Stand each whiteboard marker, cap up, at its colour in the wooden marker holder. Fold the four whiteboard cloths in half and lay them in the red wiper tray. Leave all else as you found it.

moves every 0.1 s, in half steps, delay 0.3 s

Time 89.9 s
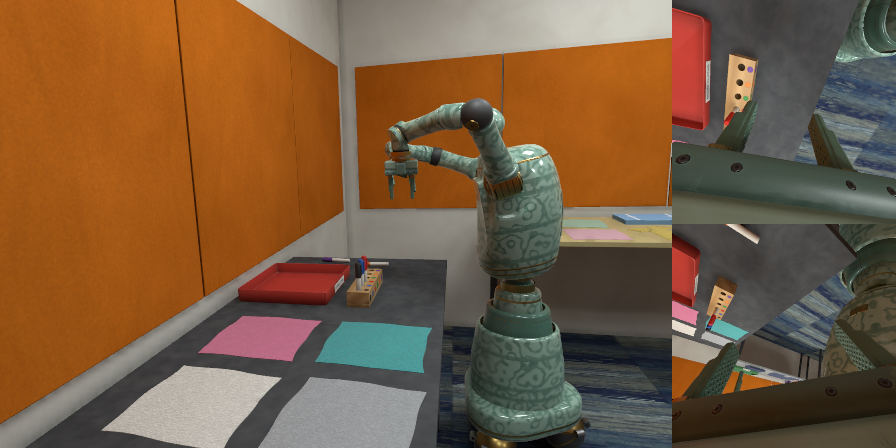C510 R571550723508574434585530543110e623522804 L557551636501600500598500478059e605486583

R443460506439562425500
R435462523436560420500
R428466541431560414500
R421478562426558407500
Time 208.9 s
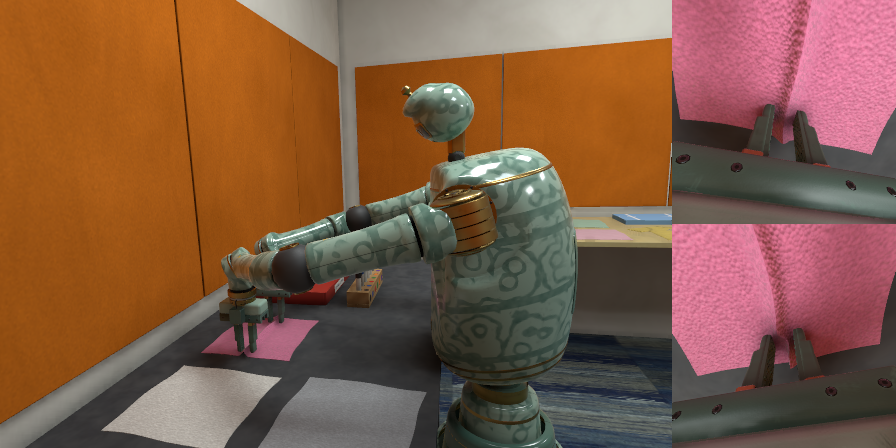C510 R453627556500600500403500526022e517561587 L440628508500600500597500475023e482560452

hold
R501506501500500500494 L500506500500500500495
R501504501500500500494 L500506500500500500495
hold
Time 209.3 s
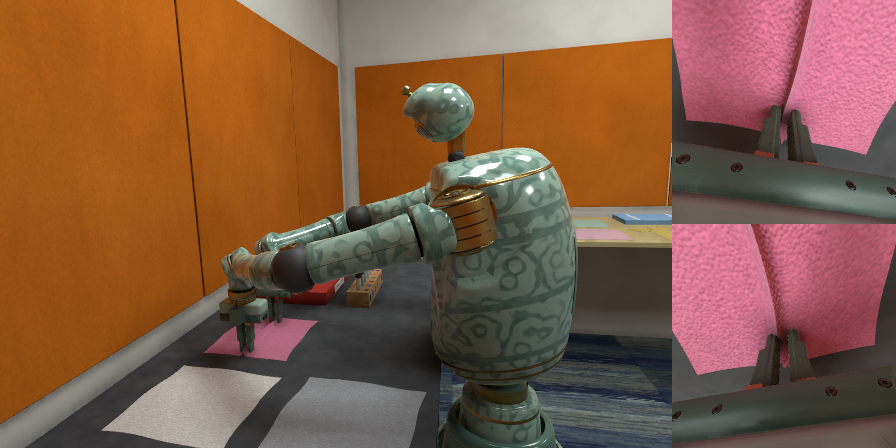C510 R453627556500600500403500525011e517561587 L440628509500600500597500475009e482560451

R503506500 L499504499
hold
hold
hold
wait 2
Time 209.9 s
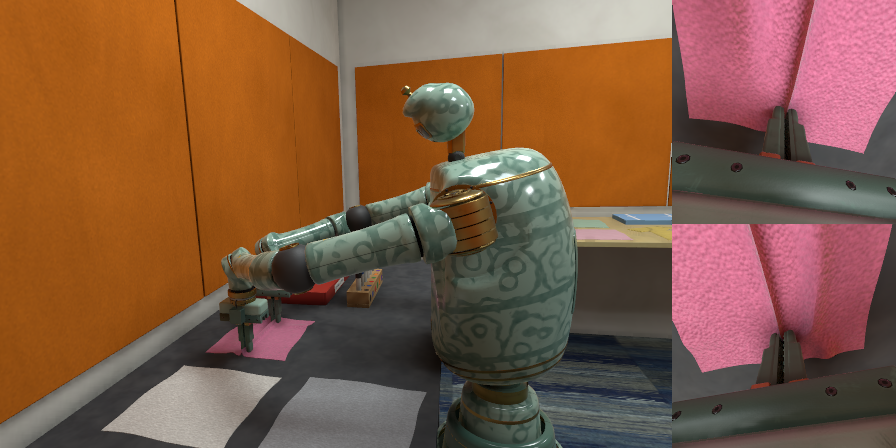C510 R453627556499600500403499525003e517561587 L440628509500600500597500475002e482560451

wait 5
L499506499
hold
R501508501 L499504499
hold
R503506500
hold
L499506499
hold
L499504499
hold
hold
hold
hold
L499506499
hold
L499504499
hold
R501508501
hold
R501506501 L499506499
hold
hold
hold
L499504499
hold
hold
hold
L499506499
hold
hold
R503508500
L499504499
hold
R501506501
L499506499
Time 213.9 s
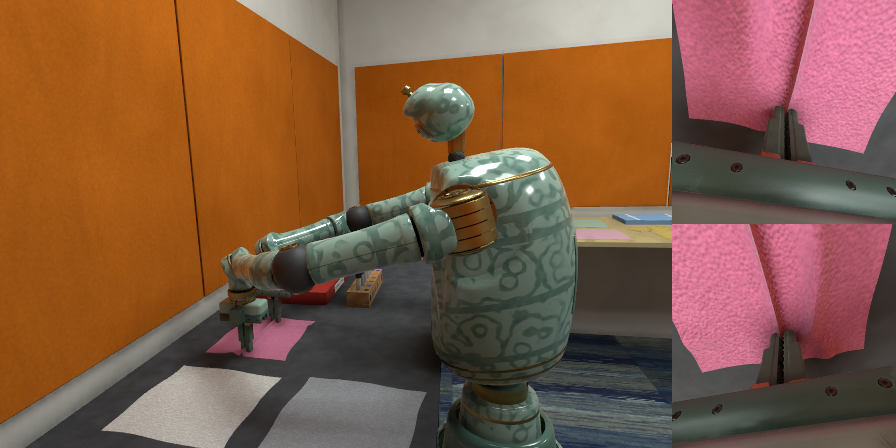C510 R453627556499600500403499525003e517561587 L440628509500600500597500475002e482560451

hold
L499504499
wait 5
R503504500
L499502499
R501500501 L499498499
R501494501 L499494499
R501482501500500497500 L501480499
R501468499 L501466499
R501454499 L501454499
R501446501 L501446499
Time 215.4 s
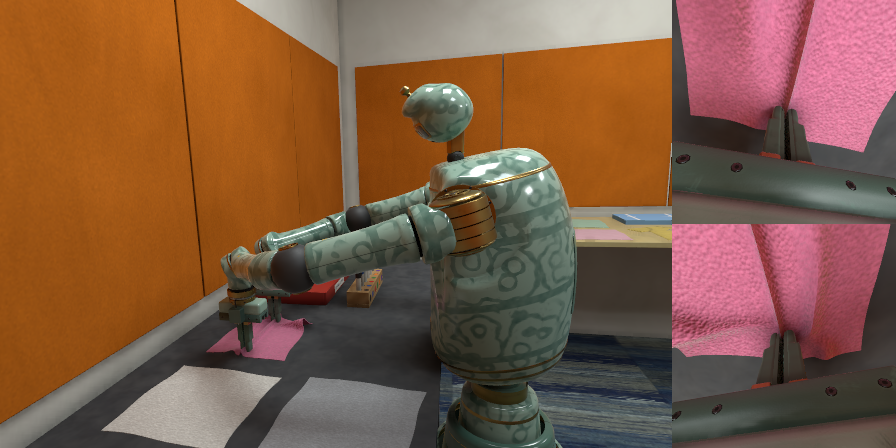C510 R453626556500600500403500525003e517560587 L440627508500600500597500475002e482560451

R501440501 L501440501
R501442499 L500440500
R500442500 L501442499
R500440500 L501442499
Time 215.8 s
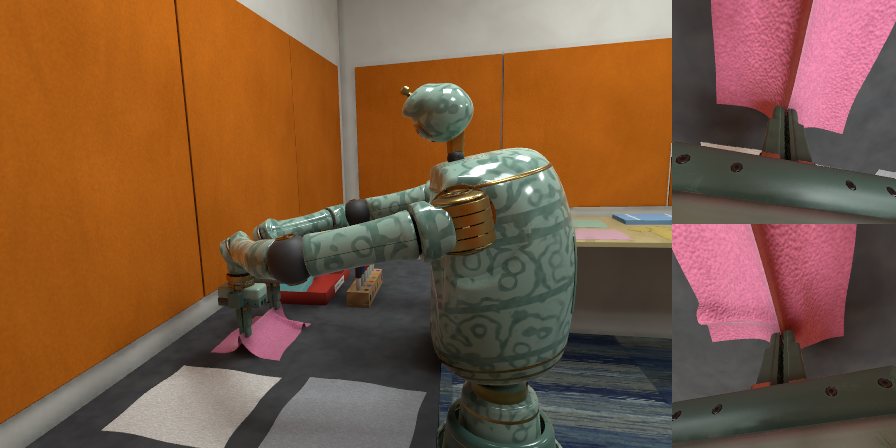C510 R453617556500600500403500525003e517556589 L440618508500600500597500475002e481555449

R500440500501500501500 L500440500
R500442500 L500442500500500503500
R499442501503500506500 L499442501501500507500
R497442503501500510500 L496442501501500510500
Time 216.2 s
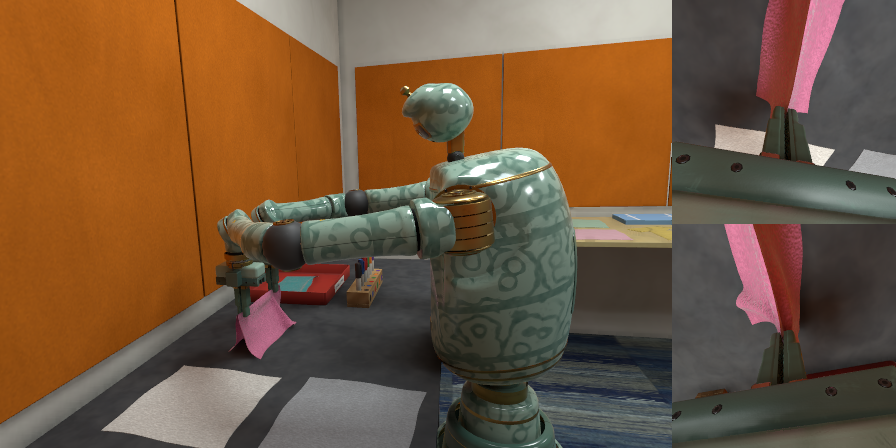C510 R453602555500600500403500525003e516548590 L440603509500600500597500475002e479548448

R494442506503500514500 L494442503503500514500
R492446506506500517500 L492446506504502518500
R486456506507500521500 L487458507507502521500
R483470509507500524500 L483470509506500523500
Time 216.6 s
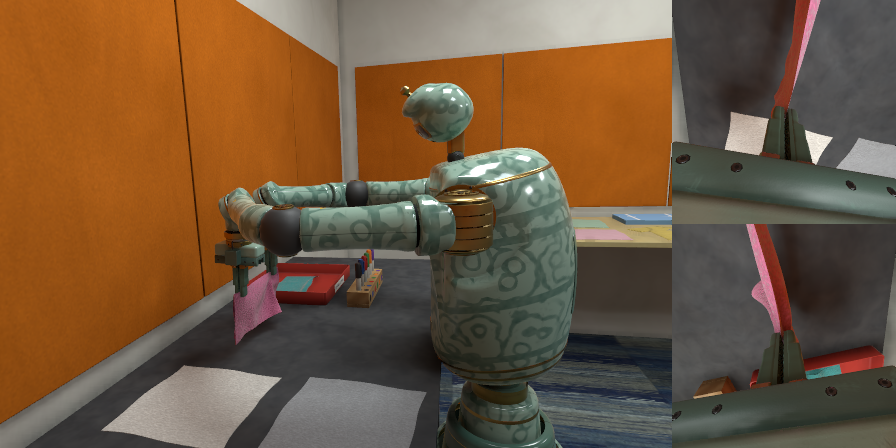C510 R452590556494600501403494525003e516541593 L439590509493600502597507475002e479541446

R484480510504500521500 L483482509506500520500
R489490509503500517500 L487488507504500516500
R493496504503500511500 L493494504503500511500
R496498501503500506500 L496498501501500507500
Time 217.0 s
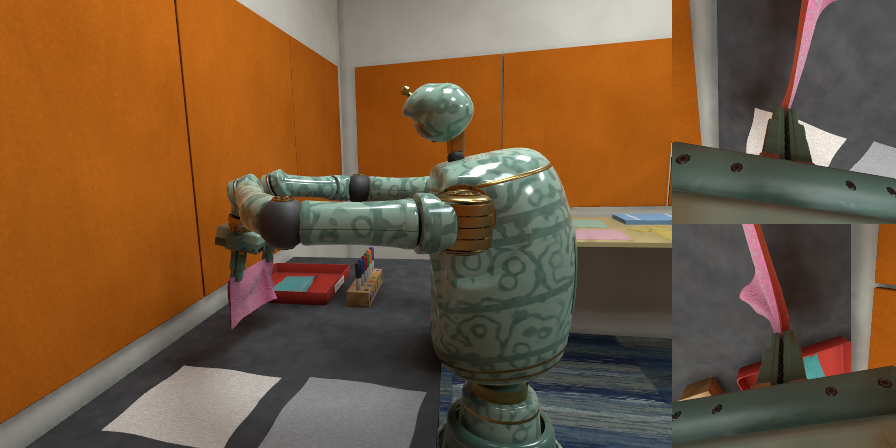C510 R449581558478597506406477524003e518537596 L436582511477597506594523475002e479536443

hold
L500500500
hold
hold
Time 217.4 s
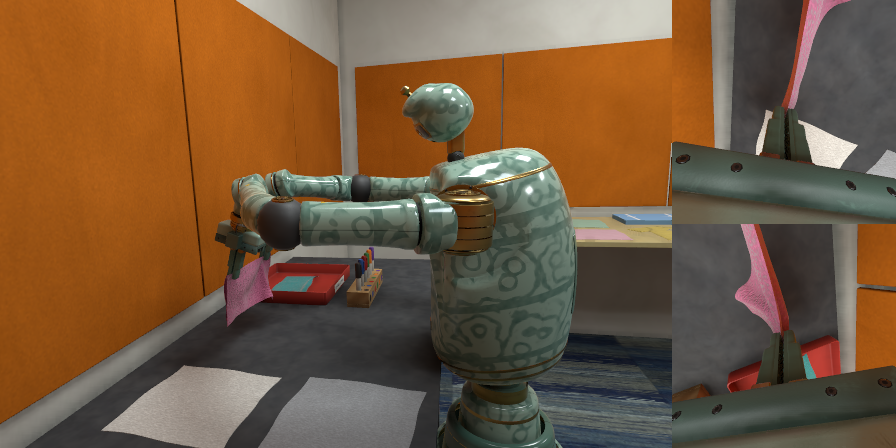C510 R447580559471595508408470524003e520538598 L434581512470595508592530476002e479537442

hold
hold
hold
hold
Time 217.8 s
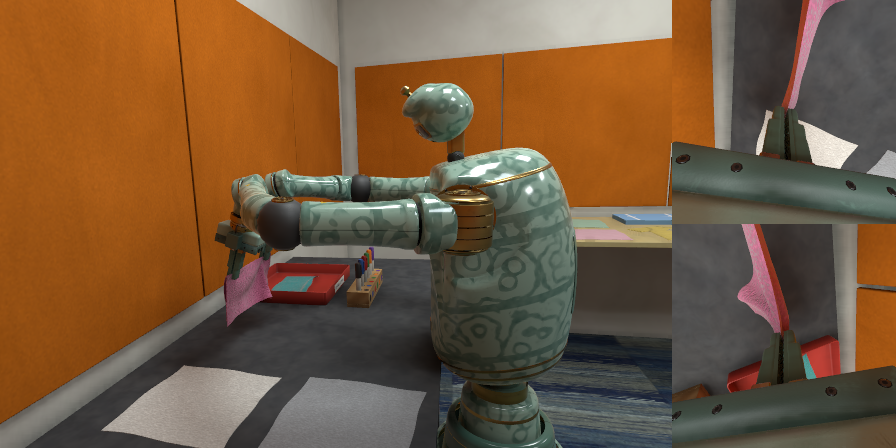C510 R447580559471595508408470524003e519538598 L434581512471595508592530475002e479537442

hold
hold
hold
hold
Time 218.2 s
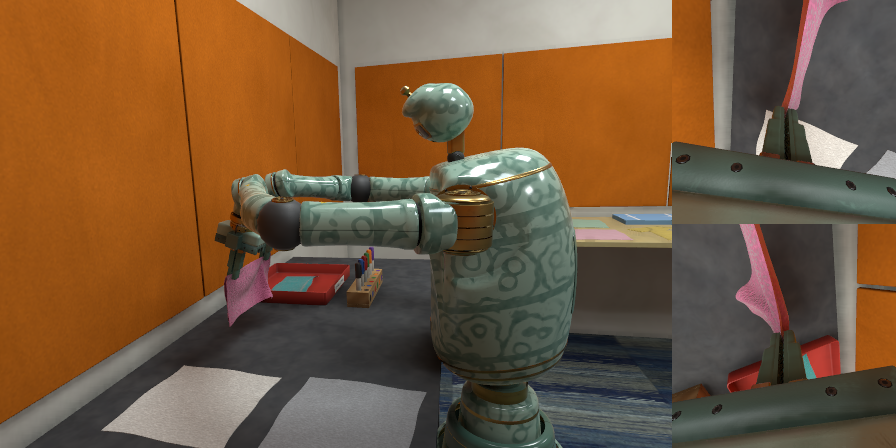C510 R447580559471595508408470524003e519538598 L434581512471595507592530475002e479537442

hold
hold
hold
hold
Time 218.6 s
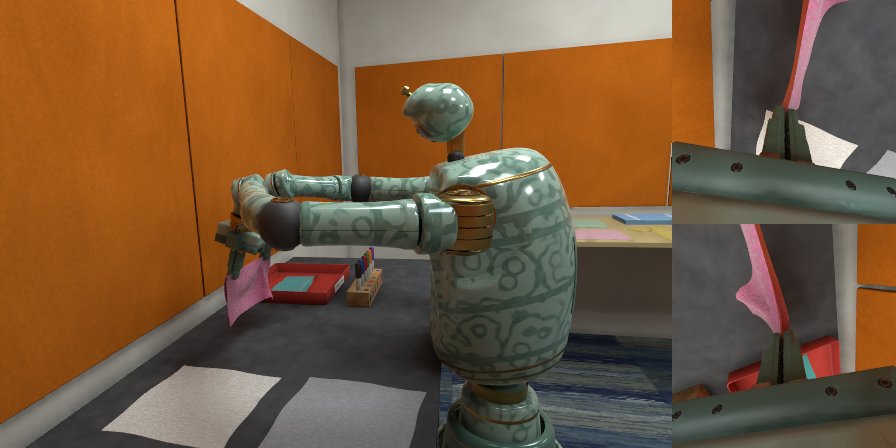C510 R447580559471595508408470524003e519538598 L434581512471595507592530475002e479537442

hold
hold
hold
B500499500
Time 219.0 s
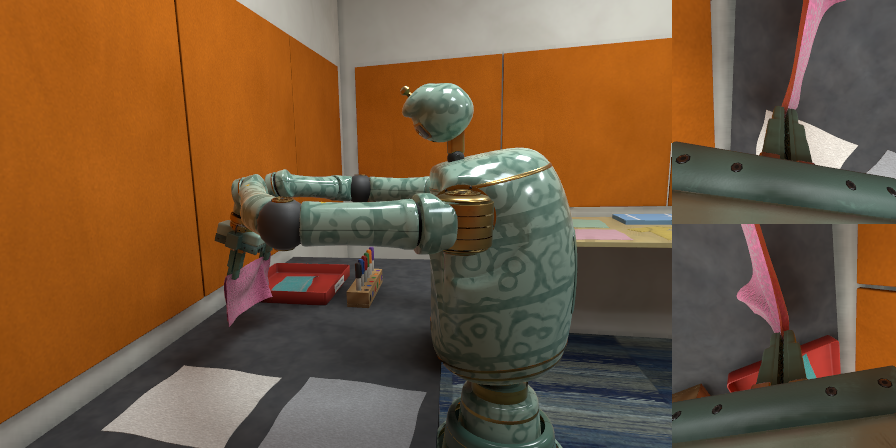C510 R447580559471595508408470524003e519538598 L434581512471595507592530475002e479537442

B500494500
L503500500 B500486500
B500478500
L503498503 B500470501
B501462501
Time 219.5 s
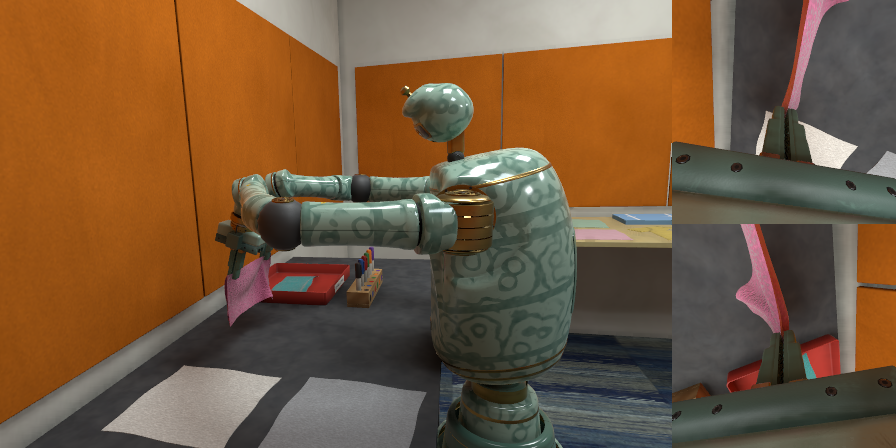C510 R447580560471595508408470524003e520538599 L435581513471595508592530476002e479537443

R501498501 B501455501
B501450501
B500445501
B500442501
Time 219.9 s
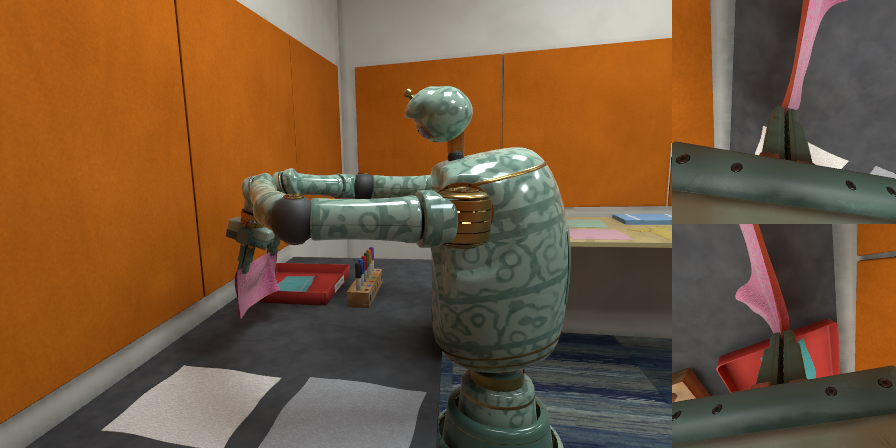C510 R450580572471595508408470524003e523538612 L438581525471595508592530476002e482537455

B501438501
B501436501
B501436501
B501436502
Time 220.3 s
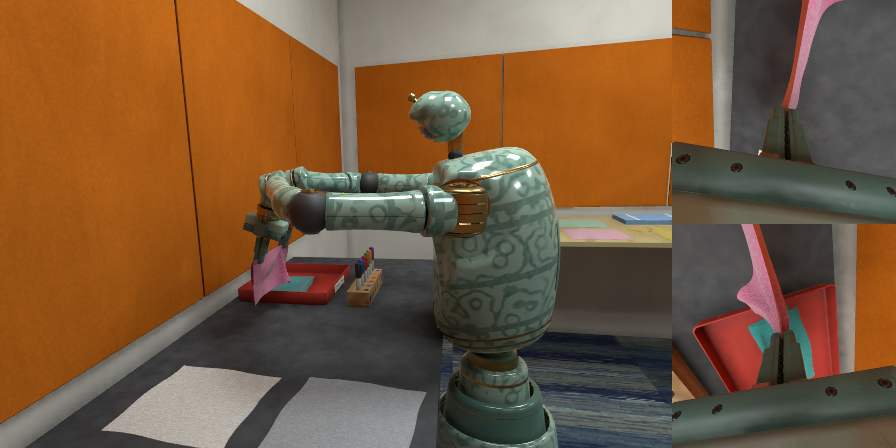C510 R456580595471595508407470524003e528538635 L443581548471595507592530476002e488537478

B501439502
B500443501
B500447501
B501452501
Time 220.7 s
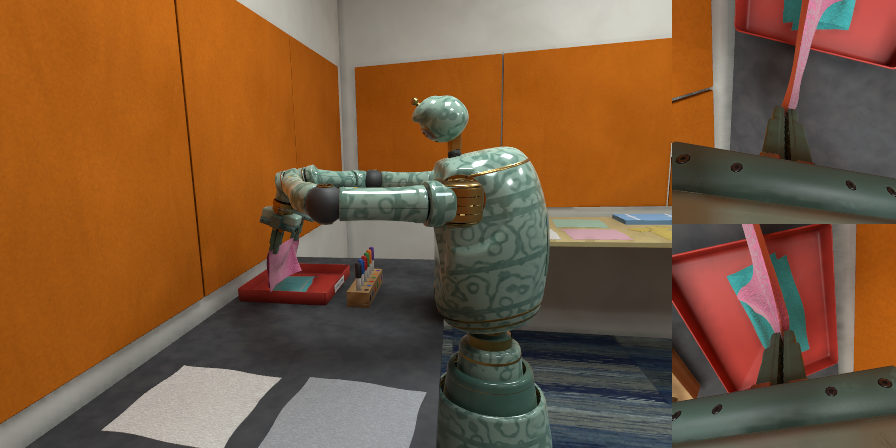C510 R463580625471595507407470523003e534538662 L451581578470595507592530476002e495537506

B501458500
B500465500
B500473501
R501496496501500501500 L501498496501500501500 B500482501
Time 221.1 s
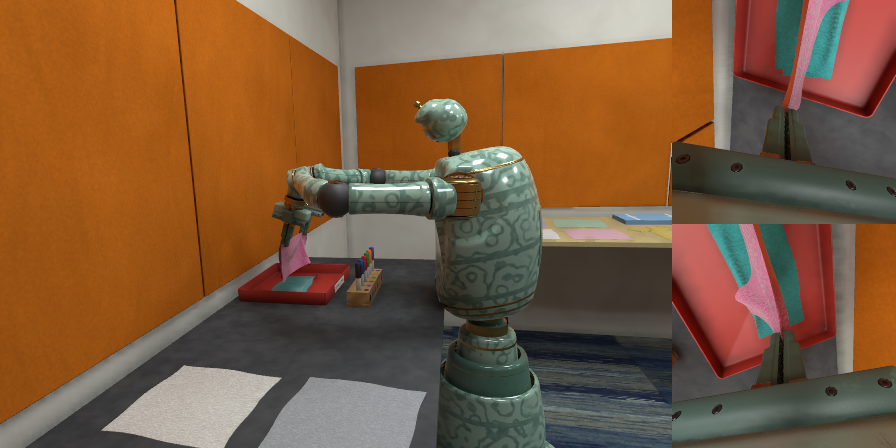C510 R467580645471595507407470523003e539538685 L456581598470595507592530477002e501537528

R500498497 B500490500
hold
hold
hold
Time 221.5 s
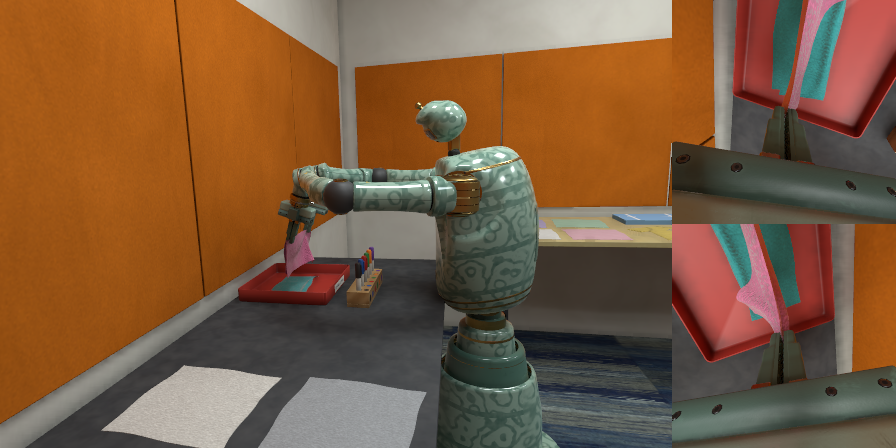C510 R470580657471595507407470523003e542538697 L459581610470595507592531477002e504537540

hold
hold
hold
hold
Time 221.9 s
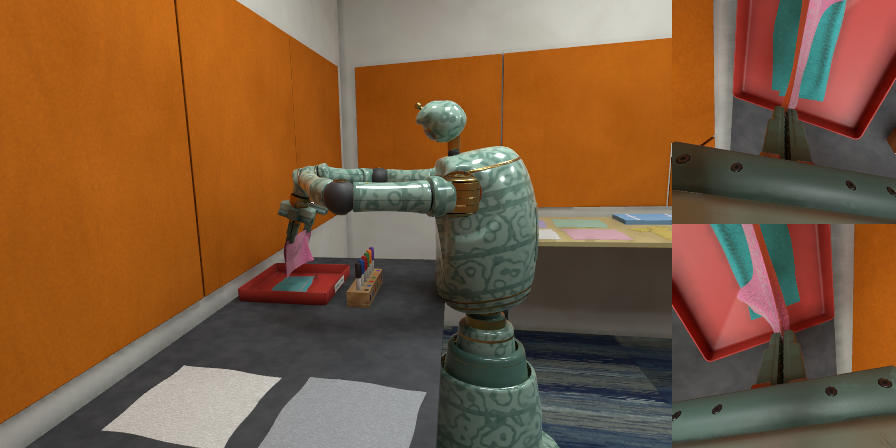C510 R470580657471595508407470523003e543538698 L459581610470595508592531477002e504537541

hold
hold
hold
R500500500501500501500 L500500500500500503500
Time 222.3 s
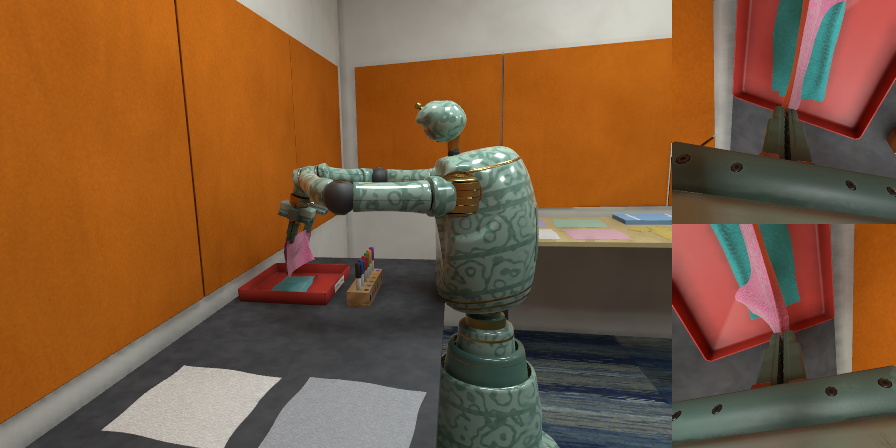C510 R470580657471595508407470523003e543538698 L459581610470595508592531477002e504537541

R497502500501500504500 L497502500501500504500
R493504501501500507500 L493504501501500507500
R487506501503500511500 L489506503503500511500
R484510501504500516500 L483510503503500514500
R480512503504500518500 L480512503506500517500
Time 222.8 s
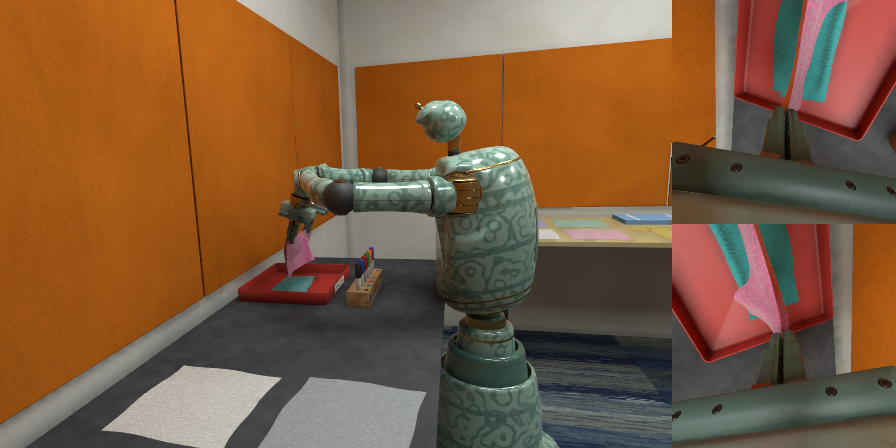C510 R470581657469595508408468523003e543538698 L458581610469595508592532477002e504537541

R479514504504498518500 L482514504506500520500
R480514503504498518500 L480512503506500520500
R480512503504500521500 L480512503504500518500
R480512503504500521500 L479512504504500518500
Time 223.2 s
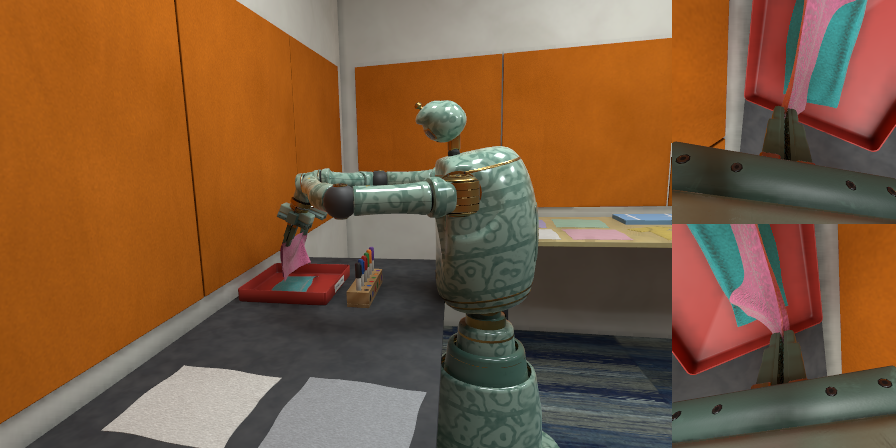C510 R466583658459591511412458522003e543541699 L454584611459591510588542478002e504540539

R480514503504500518500 L480514506506498520500
R480510503504500518500 L482514504506498520500
R483508503503500517500 L484508501504500516500
R487506501503500514500 L489506503504502513500
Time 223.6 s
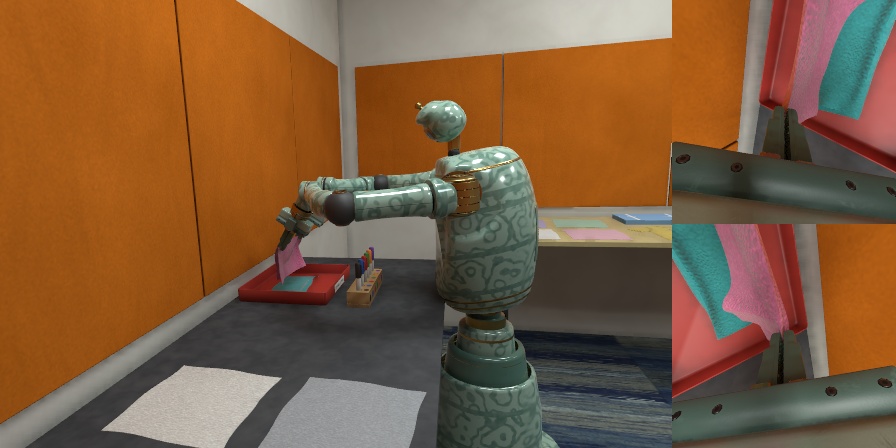C510 R461586659446583513419445520003e544546701 L450587612446583513581555479002e504544538

R493504501503500508500 L493504501503500508500
R497504500501500504500 L496502499501500504500
L497500500
L500500500
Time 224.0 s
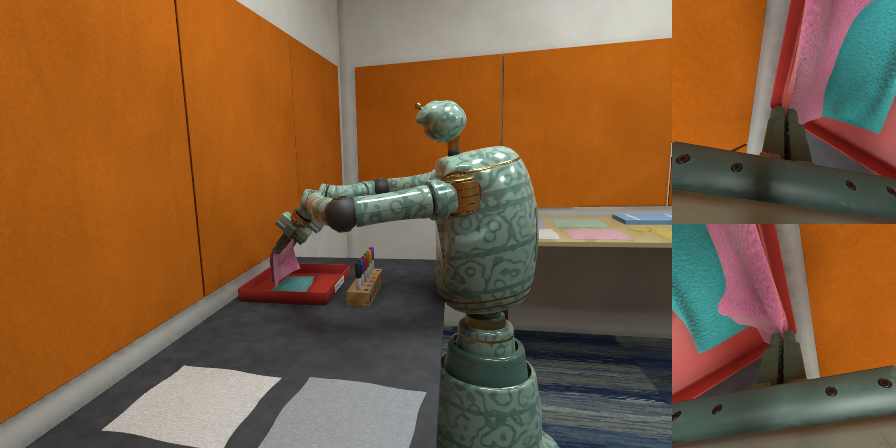C510 R457588660437576515426435518003e545549701 L446589613437576515573565482002e505548536

R500498500501500501500
hold
hold
hold
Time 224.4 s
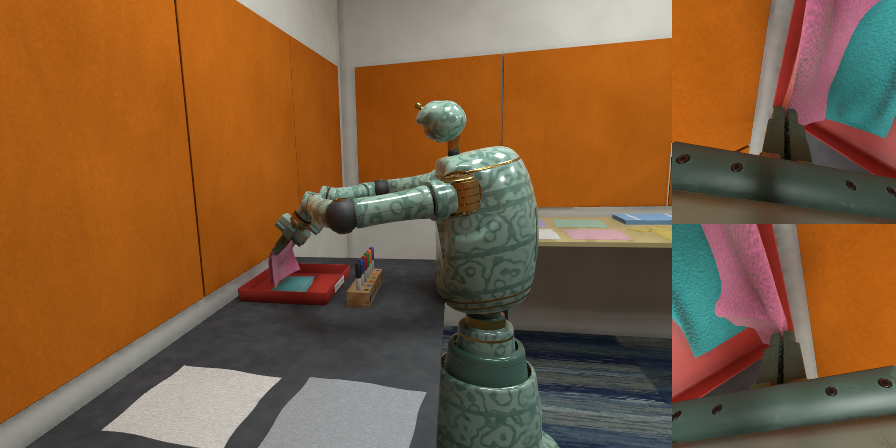C510 R457589660435575516428433518003e545550701 L445590613435575516572567482002e505549536

hold
R501498501501502499500
R500500500504504499500 L500500500
R500502500507506499500 L500502500
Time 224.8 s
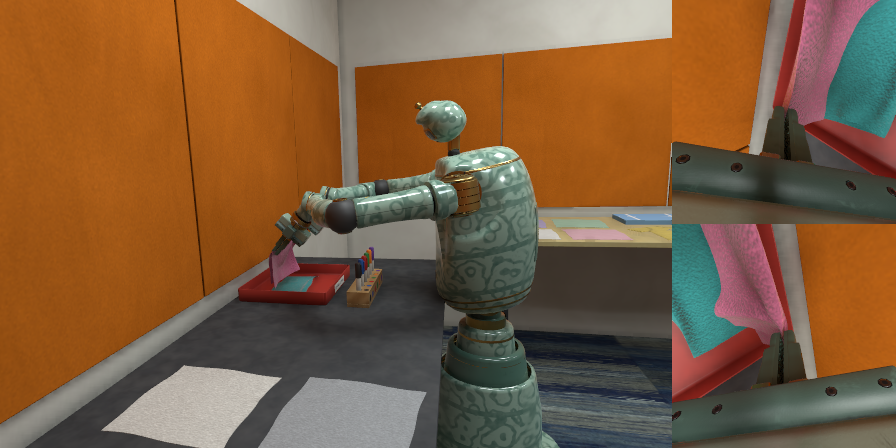C510 R456589660435574516428433518003e545550701 L445590613435575516572567482002e505549536

R500502500510510496500 L500502500499500499500
R499502499511512494500 L500502500500500497500
R500502500511512494500 L500502500500500497500
R500502500513510496500 L500504500
